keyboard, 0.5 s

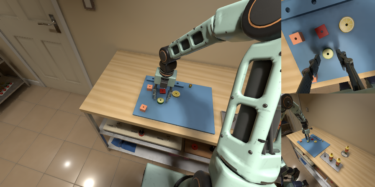R 116 599 459, 0 100 0, 97 0 -26, 54. Base. Camera 659, 0 78 63, 100 0 0

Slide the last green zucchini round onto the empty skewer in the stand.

> f18
